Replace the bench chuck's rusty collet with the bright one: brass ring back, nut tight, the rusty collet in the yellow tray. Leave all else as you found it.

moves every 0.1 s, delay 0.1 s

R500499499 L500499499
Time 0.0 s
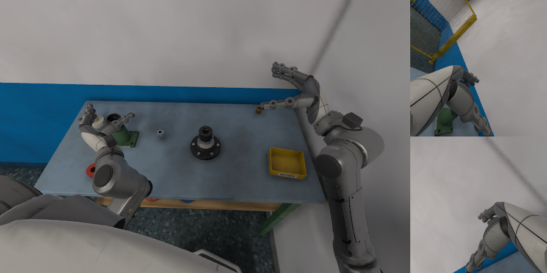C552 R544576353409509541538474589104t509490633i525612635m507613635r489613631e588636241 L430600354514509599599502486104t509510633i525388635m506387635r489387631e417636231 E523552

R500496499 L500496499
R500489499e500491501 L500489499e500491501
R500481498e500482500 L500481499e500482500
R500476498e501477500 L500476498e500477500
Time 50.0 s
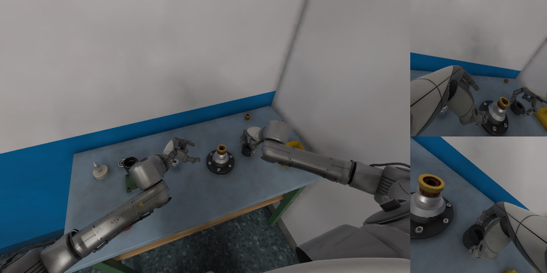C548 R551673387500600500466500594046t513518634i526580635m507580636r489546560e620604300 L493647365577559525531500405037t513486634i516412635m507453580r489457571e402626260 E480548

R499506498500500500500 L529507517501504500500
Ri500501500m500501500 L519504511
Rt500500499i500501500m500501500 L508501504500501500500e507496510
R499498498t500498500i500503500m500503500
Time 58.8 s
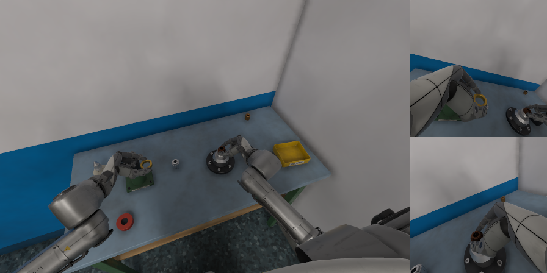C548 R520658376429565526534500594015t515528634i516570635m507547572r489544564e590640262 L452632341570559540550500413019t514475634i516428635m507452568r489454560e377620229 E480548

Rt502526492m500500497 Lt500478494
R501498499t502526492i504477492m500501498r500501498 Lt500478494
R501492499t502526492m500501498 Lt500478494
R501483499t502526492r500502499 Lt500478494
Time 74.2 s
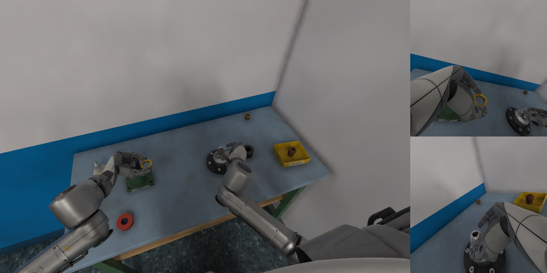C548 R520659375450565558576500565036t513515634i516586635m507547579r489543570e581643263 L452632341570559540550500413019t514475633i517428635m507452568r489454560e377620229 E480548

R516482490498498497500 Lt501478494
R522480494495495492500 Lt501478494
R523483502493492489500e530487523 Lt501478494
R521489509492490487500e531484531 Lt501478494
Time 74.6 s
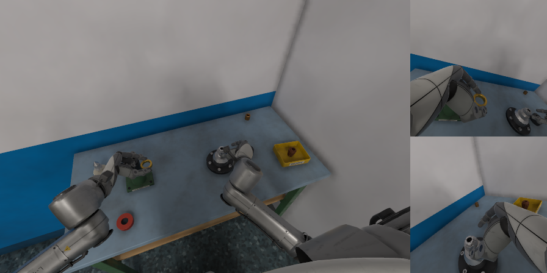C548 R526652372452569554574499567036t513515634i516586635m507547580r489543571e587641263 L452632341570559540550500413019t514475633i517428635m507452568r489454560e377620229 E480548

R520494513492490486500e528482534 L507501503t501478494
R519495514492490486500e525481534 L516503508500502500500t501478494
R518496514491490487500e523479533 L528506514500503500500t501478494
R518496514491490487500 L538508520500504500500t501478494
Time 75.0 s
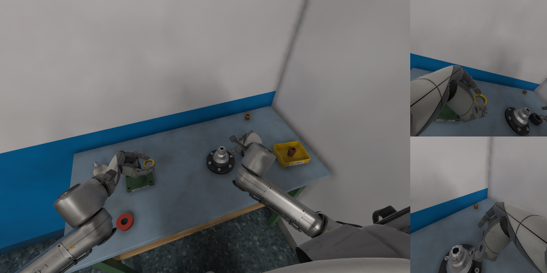C548 R535650376460583539563494577036t513515634i516586635m507547580r489543571e599634275 L455633342571559540549500413019t514475633i517428635m507452568r489454560e379621231 E480548

R517497513491490486500 L545510524500505500500t501478494
R516499512491489486500 L548510526500506501500t501478494e530509540
R515501512492489486500 L549510526500506501500t501478494e531507540
R514503511492490486500 L548510526501505500500t501478494e533505538
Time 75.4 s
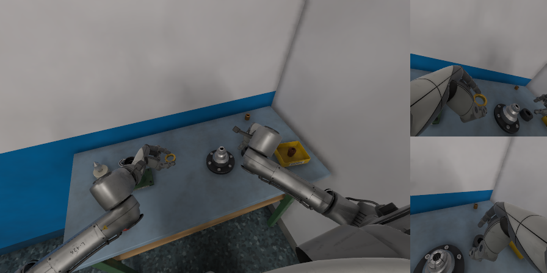C548 R542650381472593522549494587036t513515634i516586635m507547580r489543571e606625288 L472637352573559534542500409019t514475633i517428635m507452568r489454560e390626245 E480548

R512505510491490487500 L548510525501505500500t501478494
R511508509491490487500 L548510525500505500500t501478494
R509510507492490487500 L549510526500506500500t501478494
R507511506493491489500t500499500i500502500 L548510526500506500500t501478494e538496534
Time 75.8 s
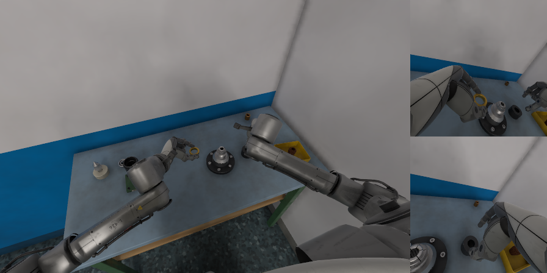C548 R549653385489599507535497594036t513515634i516586635m507547580r489543571e610617297 L493642363576559528535500406019t514475633i517428635m507452568r489454560e405628260 E480548

R504508504496485492500t499495500i500505500 L546509525500505500500t501478494e537493532
R501503501499474497500 L542509523500504500500t501478494e537492529
R500499498500461500500 L531510516501503500500t501478494e530495519
R500499497500450501500 L517512508t501478494
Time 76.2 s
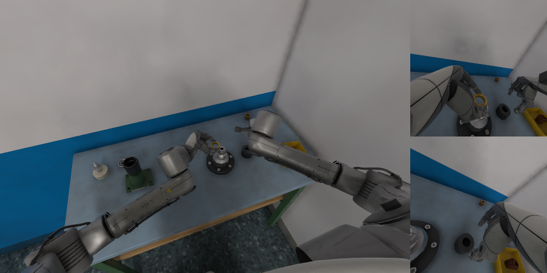C548 R551657387501600500511500599041t512511634i516591635m507547580r489543571e614610301 L513647373578559522527500404019t514475633i517428635m507452568r489454560e421625272 E480548

R499499497500444501500 L506509502t501478494
R498499498500442501500 L500504500500500500500t501478494
R498498499500448502500e511430535 Lt501478494
R501497501500456502500 L498499499t501478494
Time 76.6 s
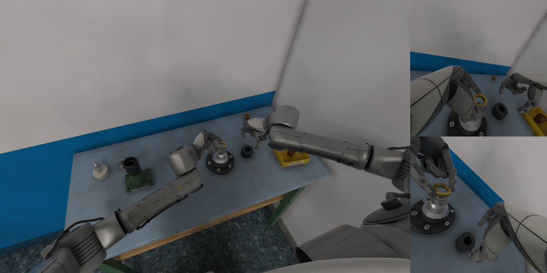C548 R550658387502600499439502579043t512510634i516591635m507547580r489543571e626589306 L517650376578559521526500403019t514475633i517428635m507452568r489454560e425626275 E480548

R503497501499460502500 Lt501478494
R501497499499459501500 Lt501478494
R498497498499457501500 Lt501478494
R496497498499454501500 Lt501478494
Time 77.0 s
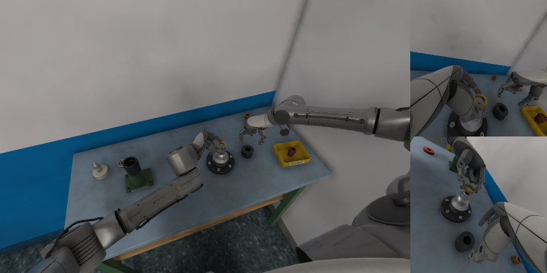C548 R552658387502600500404502529043t512510634i516591635m507547580r489543571e624571318 L518650375578559521526500403019t514475633i517428635m507452568r489454560e426625274 E480548

R496498498499449501500 Lt501478495
R497499498499445500500 Lt501478495
R497500498498443500500 Lt502478494
R497500498498442499500e445507533 Lt502478494
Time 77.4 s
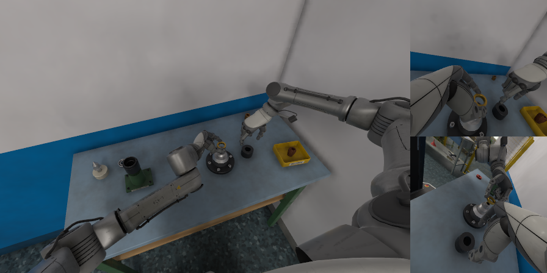C548 R551658387499600502414500450043t512510634i516591635m507547580r489543571e607578331 L517650375578559521526500403019t514475634i517428635m507452568r489454560e425625274 E480548

R498500498499442498500e446500532 Lt502478494
R498499498500445498500 Lt502478494
R499499498499453498500 Lt502478494
R499499498499465498500 Lt502478494
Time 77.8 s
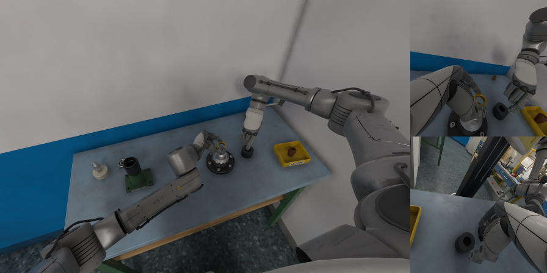C548 R551659387498600501476500403043t512510634i516591635m507547580r489543571e591578341 L518650375578559521526500403019t514475634i517428635m507452568r489454560e426625274 E480548

R499499498500481498500 Lt502478494
Lt502478494
Lt502478494
Lt502478494
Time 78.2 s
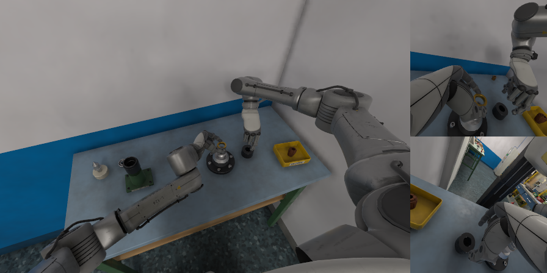C548 R551659387500600500500500400043t512510634i516591635m507547580r489543571e588578342 L518650375578559521526500403019t514475634i517428635m507452568r489454560e426625274 E480548

Lt502478494
Lt502478494
R499499498 Lt502478494
R499499497 Lt502478494
Lt502478494
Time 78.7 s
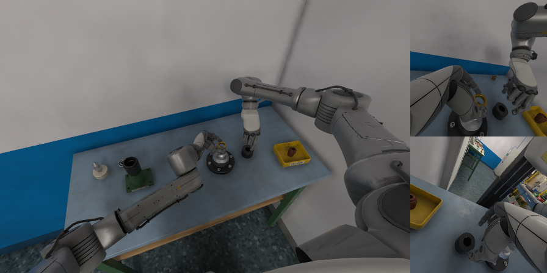C548 R551659387500600500500500400043t512510634i516591635m507547580r489543571e588579342 L518650375578559521526500403019t514475634i517428635m507452568r489454560e426625274 E480548

R499498498 Lt502478494
Lt502478494
Lt502478494
Rt500499500i501502500m500500502 Lt502478494
Rt499494501i503508501m499502516 Lt502478494
Rt498487501i506515501m498516539 Lt502478494
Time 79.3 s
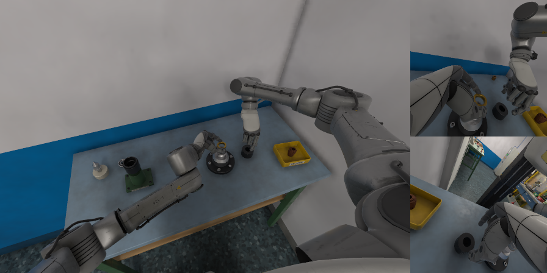C548 R551659386500600500499500400044t512509634i517593635m507547582r489543571e588579342 L518650375578559521526500403019t514475634i517428635m507452568r489454560e426625274 E480548

Rt498485500i506515500m499550549 Lt502478494
Rt498487498i506508499m501560534 Lt502478494
Ri504505499m502540512 Lt502478494
Ri502504499m501521501 Lt502478494
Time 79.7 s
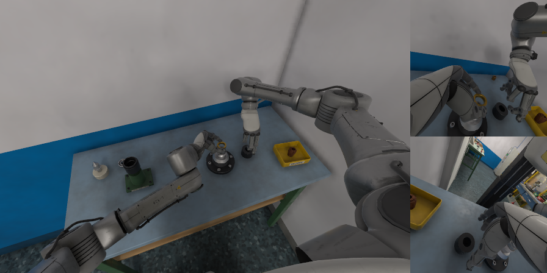C548 R551659386500600500499500400091t509493634i524609636m506592634r489543571e588579342 L518650375578559521526500403019t514475634i517428635m507452568r489454560e426625274 E480548

Lt502478494
Rt500501500i500499500m500499500 Lt502478494
R500503499t501506501i500496501m500492500 L499502499t502482496i502517495
R500509499t501509501i500493500m500489500 L500507499t502485497i502515496
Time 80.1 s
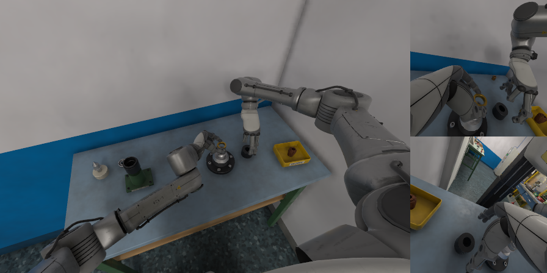C548 R551659386500600500499500400104t509490633i526612635m507611635r489543571e588579342 L518650375578559521526500403019t514475634i517428635m507452568r489454560e426625274 E480548

R499513499t502511500i500491500m500490500e488506502 L500509499500500499500t501487497i501513496
R500513499t502511500i500490500m500490500e489505502 L500508499t501489498i501511497
R499511498t502510500i500490500m500495500 L499507499t501495499i501505499
R499511498t501505500i500495500m500495500 L499506498t500499500i501500500
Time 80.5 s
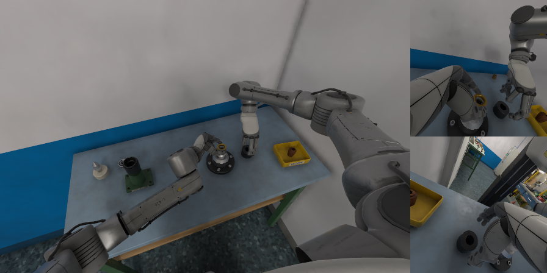C548 R551664387500600500499500400079t511503634i526601635m507597635r489543571e585581342 L518654375578559521526500403020t514475634i516428635m507452568r489454560e427627273 E480548

R500510498t501504500i500496500 L499504498t500500499
R500511498t500501500i500499500m500499500 Lt500501500i500499500
R499511498t500508500i500496500m500497500r500500499
R499511499t500501500i500499500m500499500r499500500 Lt500501500i500499500
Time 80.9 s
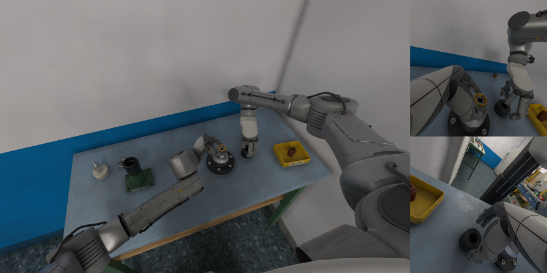C548 R551669387500600500499500400068t512509634i525594636m507593635r489543571e583583342 L518656375578558521526500403022t514477634i517426635m507452568r489454560e428627272 E480548

R499510499t500502500i500499500m500498500r499500500 L495495498t499504500i500494500m500500501r500500501
R499509498t500499500r500500501 L488490496t499507500i500490500m500501506r500502505
R499506498t501503500i500496500m500496500 L480485493t499509500i500489500m500502508r500503507
Rt501507500i500493500m500493500 L474481490t499505500m500501508r500502507
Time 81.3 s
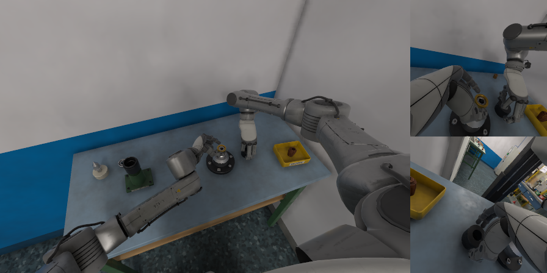C548 R551674386500600500499500400063t512512634i525593636m506591635r489543571e580586342 L516654375578559521526500403029t513481634i517420635m507452570r489455562e426627272 E480548

Rt502510500i500490500m500491500 L467480485500498500500m500500506r500500506e465494493
Rt502509500i500490500m500490500 L462482480500496500500r500500504
Rt500498500i500495500m500495500 L459485475500496500500
Rt500505499m500497499r500500499 L457487473500495500500m500500501
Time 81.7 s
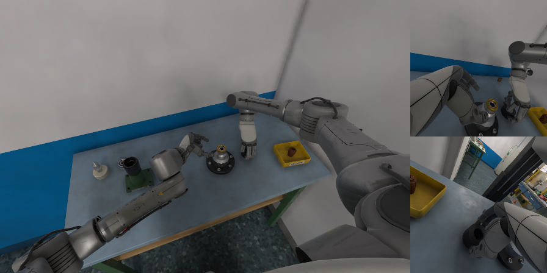C548 R551675387500600500499500400048t513518634i526583636m506582636r489543572e579587342 L503647370577559524529500404037t513486634i517413635m507453579r489456570e412626267 E480548

Rt501518497i499493499m500493498r500500497 L456487472500495500500e465499471
Rt503530493i499488497m500489496 L456487473500495500500e465496471
Rt503531493i499486497m500487496r500500497 L456487473500495500500e467495470
Rt503531492i499484497m500485495r500500497 L457487472500494499500e469495468
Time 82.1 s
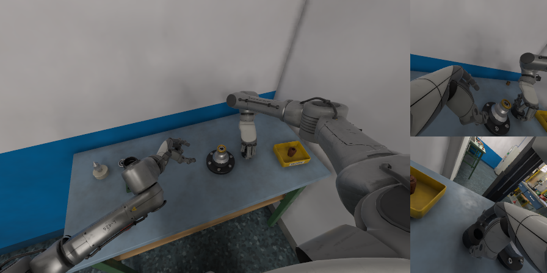C548 R551675387500600500499500400046t513519634i526582636m507581635r489543569e579587342 L485642359575559529536500407037t513486634i517413635m507453580r489457571e398626255 E480548

Rt503531492i498484497r500500497 L457487472500494499500e470493467
Rt503531492r500500497 L457488472500495500500e471490466
Rt503531492r500501497 L458488473500495500500e473489467
Rt503531492r500501497 L461489475500495500500e475488469
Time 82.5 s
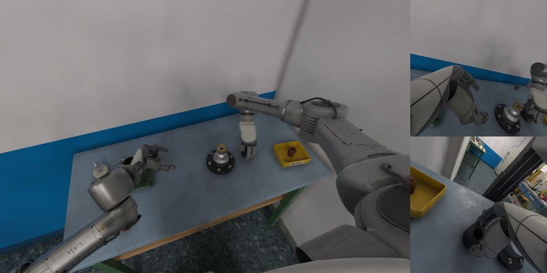C548 R551675387500600500499500400046t514520634i526582635m507581635r489544565e579587342 L464636347572559536545500411037t513486634i517413635m507453580r489457571e383623237 E480548

Rt503531492r500501497 L468491480500496500500
Rt503531492 L477493486500497500500
Rt503531492r500501498 L487496491
Rt503531492
